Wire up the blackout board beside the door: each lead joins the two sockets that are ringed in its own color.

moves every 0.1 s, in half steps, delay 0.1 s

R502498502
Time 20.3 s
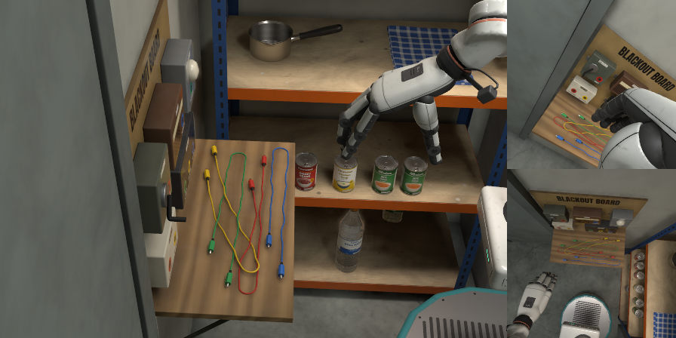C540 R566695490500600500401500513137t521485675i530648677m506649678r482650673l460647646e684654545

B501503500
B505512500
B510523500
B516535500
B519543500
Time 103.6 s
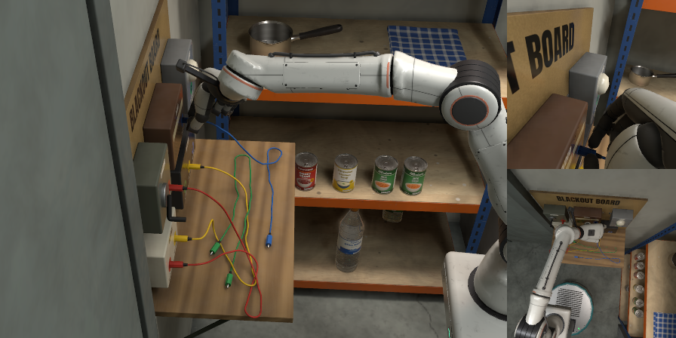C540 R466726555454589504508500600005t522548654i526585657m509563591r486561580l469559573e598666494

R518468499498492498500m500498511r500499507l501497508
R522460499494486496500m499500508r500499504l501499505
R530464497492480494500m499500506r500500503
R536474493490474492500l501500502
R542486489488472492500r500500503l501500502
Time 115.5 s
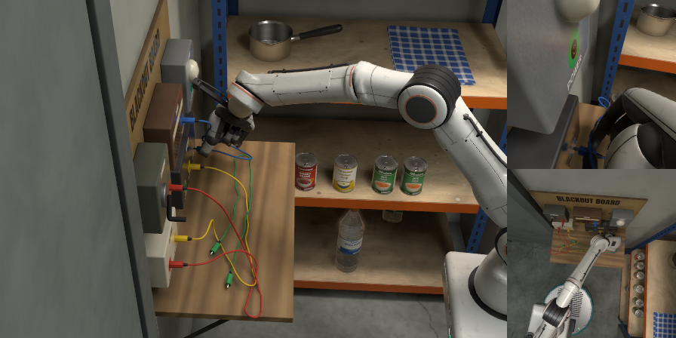C540 R469772585453587484515525595000t524551655i526579657m509564589r485561580l469560573e585681514

hold
hold
Rt502512495i502488494m500499502r500499501l501499501
Rt503520490i504481489r500499502
R498498500t504524488i505478486r500500501
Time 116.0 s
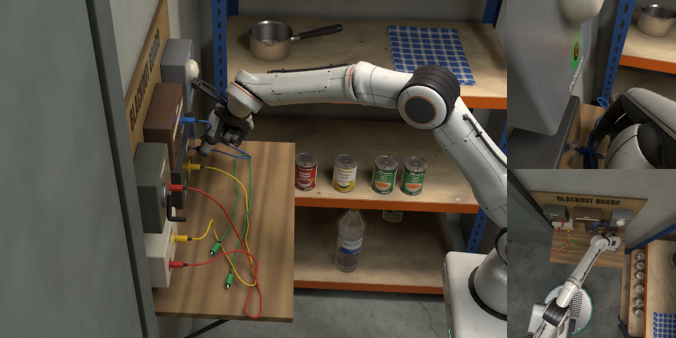C540 R469771585453587484515525595000t524551655i526579657m509563590r486560581l469559573e585681514

Rt504524487i505477485m500500499r500501499
R496496500m500501499l500501499
R494494500
R490492500
R486492500
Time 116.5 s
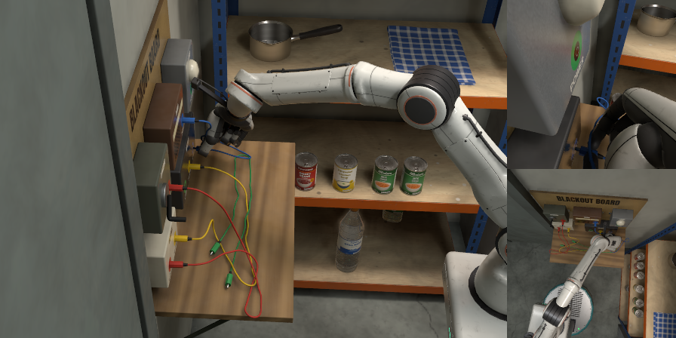C540 R468771585453587484515526595000t523552655i526579657m509564590r486561580l469560573e585682514

R486494500
R488498500
R488498500
R486500502
R488498504
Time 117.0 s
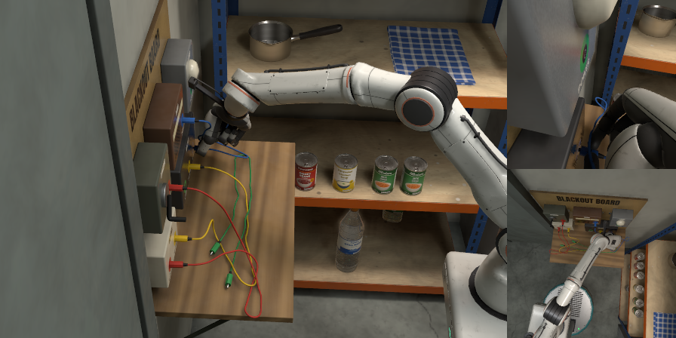C540 R466771584453587484515526595000t522552654i526579657m509564590r486561580l469560573e584683514

R490496506
R490496504
hold
R490498500
hold
hold
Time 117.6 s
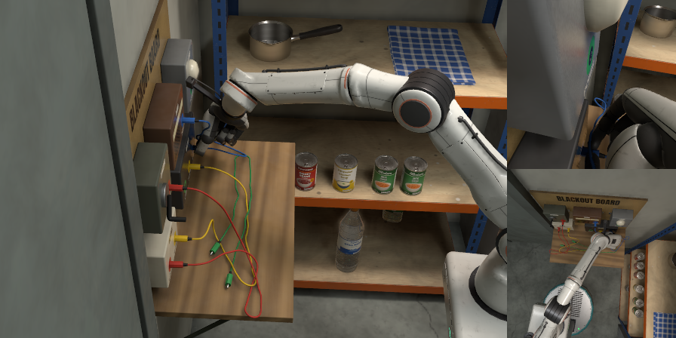C540 R466771585453587484515526595000t521552654i526579657m509564590r486561580l469560573e583684514

R498498500t506521489i504480487m500500501l501499500
R504498500t505510495i502491494m500501504r500500504l501499502
Rt503497500i499505498m500499509r500497510l501498506
Rt502492501i498511499m500496513r500497512l501498507
R504494500t502491501i498512500m500498510
R506492500i499507501m500499505r500499504
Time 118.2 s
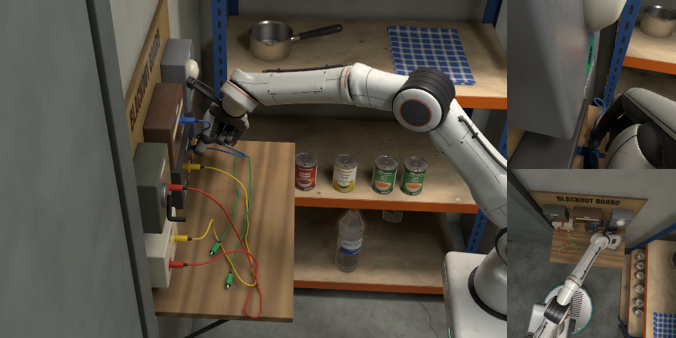C540 R465771585453587484515525596006t524547655i525586656m509561601r486558591l469557579e584683514

R510484502t501498500i500501501m500501503l500500502
R512476502r500500501l500500502
R520464503500490500500t500501500i500499500r500500501l500500502
R530454501502480500500l500500502
R544446493504474500500
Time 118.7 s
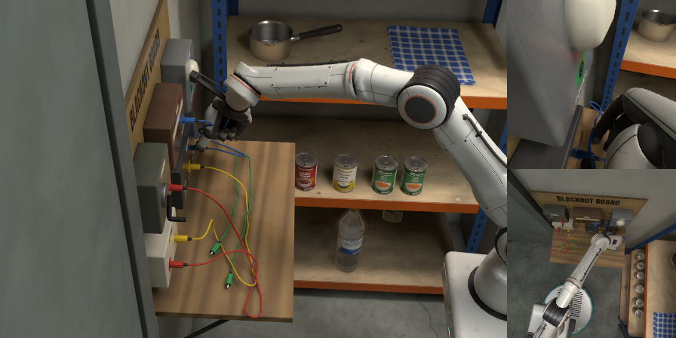C540 R469765586453587482510525596011t525544655i525590657m509562606r486557594l469557582e589678513

R555446484504470500500l501499501
R561446474504470500500l501499501
R563450468502470500500
R565452462502470500500
R563456458502472500500l500500501
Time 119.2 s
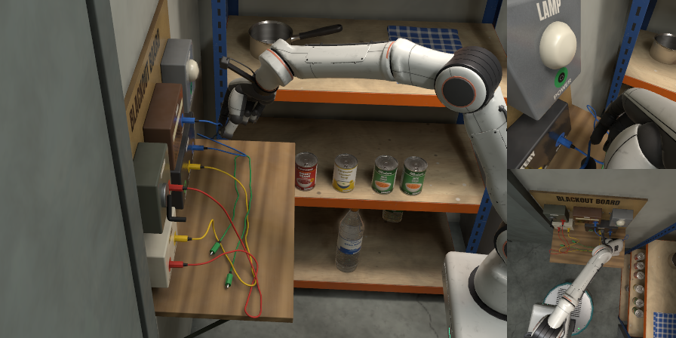C540 R485751579459587474483521596011t525544655i525590657m509562606r486557594l470556584e606665507

R562462452502472500500
R558466448502470500500
R554472444502470500500
R550480438502470500500
R542490431502470500500
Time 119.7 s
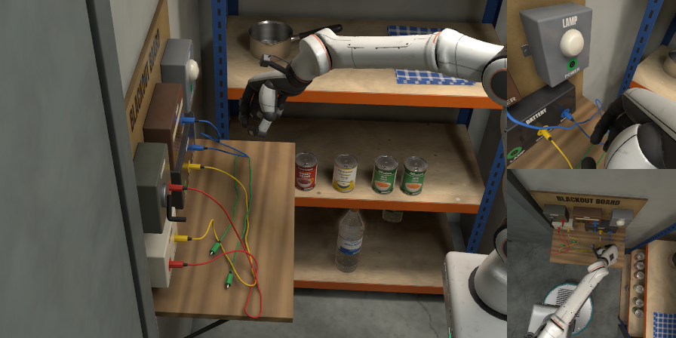C540 R501742565466588468458517589011t525544655i525590657m509562606r486557594l469556585e622657497

R534496427502468502500
R524506423500466502500
R516516420500466500500
R505526418500466500500
R495534418502468502500
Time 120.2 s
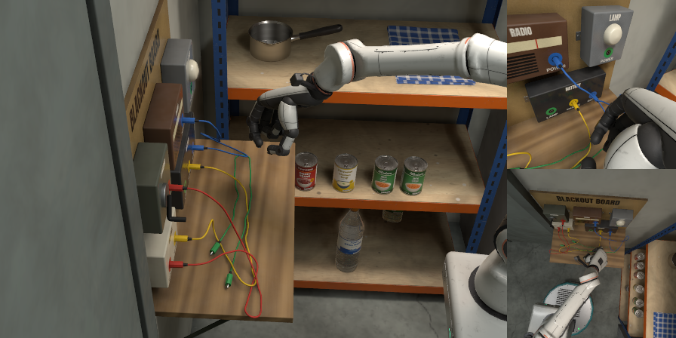C540 R508745542477589461431513571011t525544655i525590657m509562606r486557594l469556585e630655490

R484544419502468504500
R478550421500470504500
R472554429500472504500
R466558431502472504500
R462560435502472504500
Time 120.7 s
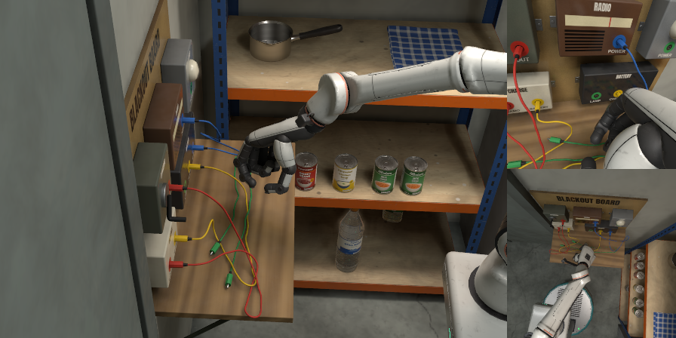C540 R503757524485590459415509551011t525544655i525590657m509562606r486557594l469556585e625656492

R460562435502472506500
R460560441502474506500
R464558445502474506500
R467552451502474508500
R473544459502476508500
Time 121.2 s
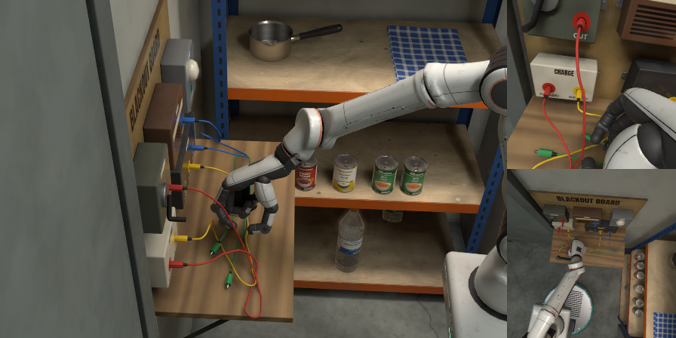C540 R493773508492591459404504527011t525544655i525590657m509562606r486557594l469556585e610661496

R483530471502482506500
R491518480500488506500
R498506488500494504500
R500502496
hold
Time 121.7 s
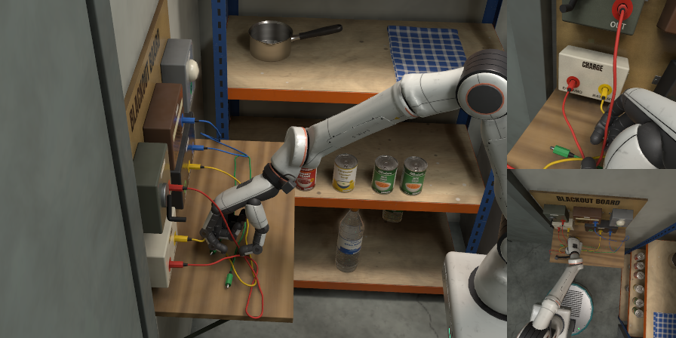C540 R490779502493591460401499515011t524544655i525590657m509562606r486557594l469556585e605663497

Ri500499500
hold
R502498500
R504496510500498502500
R503496522500498504500
R503502532502500506500
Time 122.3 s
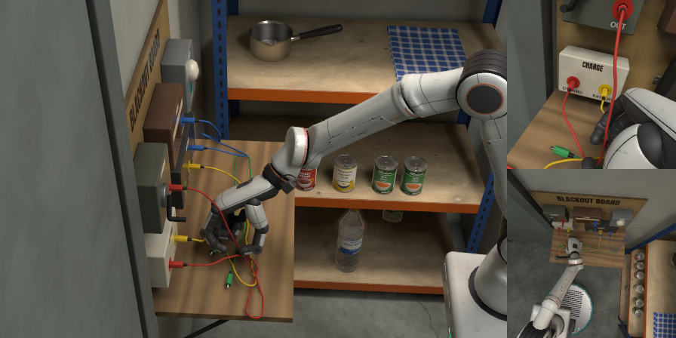C540 R490779504493591460401498514011t525544655i525589657m509562606r486557594l469556585e605663498

R503512536502500508500
R501520532502500512500
R499524522502500512500
R498526510502500512500
R498526502502500510500
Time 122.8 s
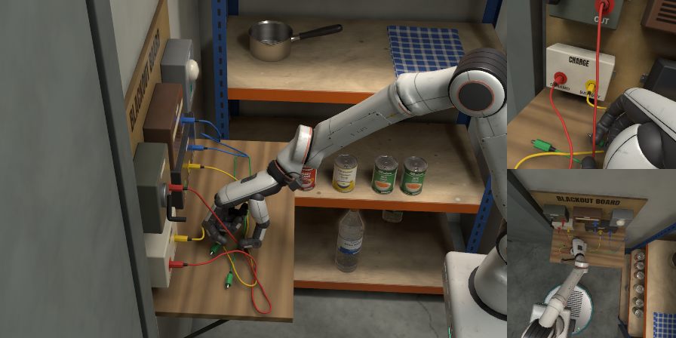C540 R488784511483591461402488514010t525545654i525589657m509562606r486557594l469556585e602665502

R500522492
R501514482t499498501
R499504472
R499500466
R501498462
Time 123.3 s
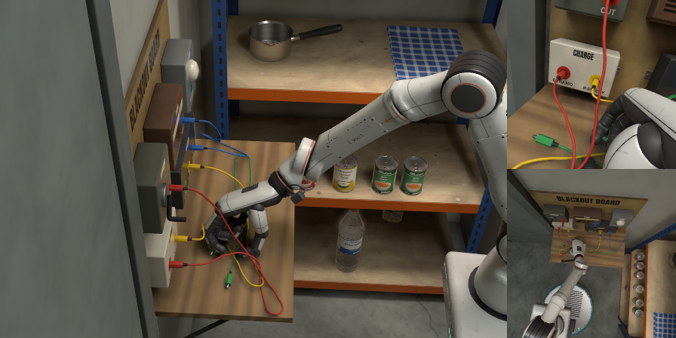C540 R488788507482590462402486514011t524544655i525589657m509562606r486557594l469556585e601666501

R501498460
R501496458500500496500
R503496458498500490500
R501496462496500484500i500501500
R499496468496498484500
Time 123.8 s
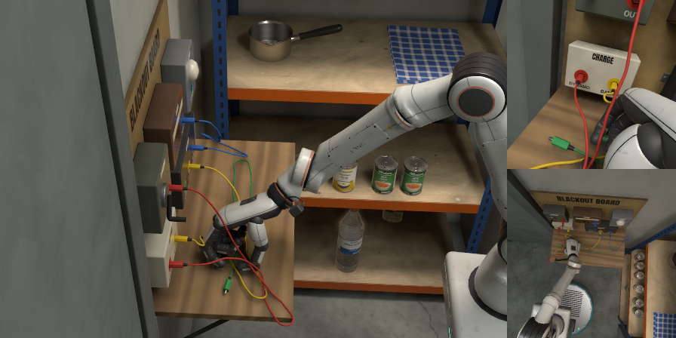C540 R488788496486591460401491515011t524544655i525589657m509562606r486557594l469556585e602664496

R499496478498498488500
R498496486
R500496494500500498500
hold
Ri500499500
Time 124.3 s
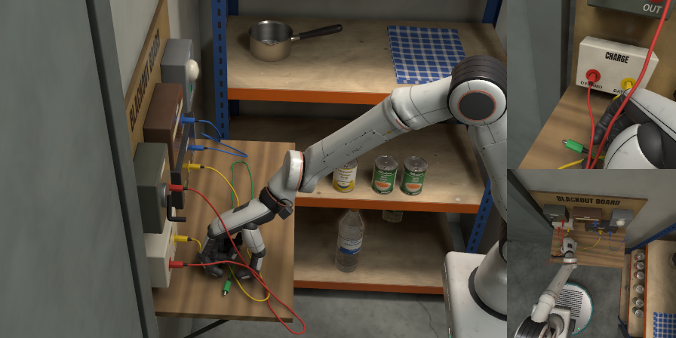C540 R488787491494591459401500514012t524543655i525590657m509562606r486557594l469556585e601665495

hold
hold
R500492498
R500488496502500500500i500500499
R500486490502502500500
R500490486500504500500
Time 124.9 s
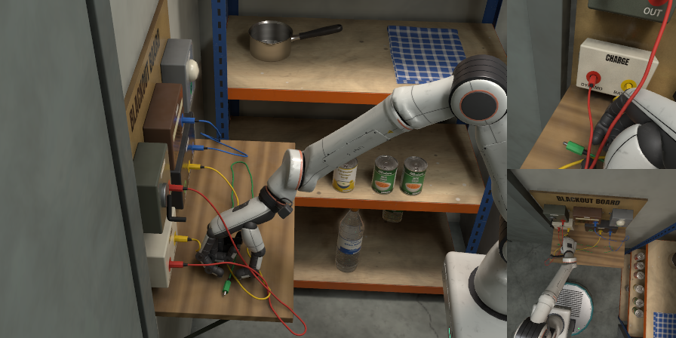C540 R488786490494591460401500515011t524543655i525589656m509562606r486557594l469556585e602664494

R498496484500506500500
R498502484
R498508486502502500500
R500510492502502500500i499500501
R502506496
